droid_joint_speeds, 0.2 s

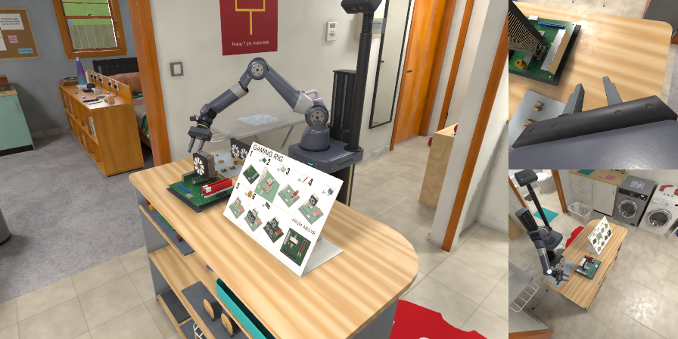R joints 43 57 67 55 53 69, 604 -303 96, 62 32 -72, 53 -85 9, 38. Torso joints 521. Base. Camera 1255 1066 666, -55 -73 -42, -80 61 -2

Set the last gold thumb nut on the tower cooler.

[0.02, 0.00, -0.05, -0.21, 0.28, -0.51, 0.66, 0.000, 0.000, 0.000, 0.00]
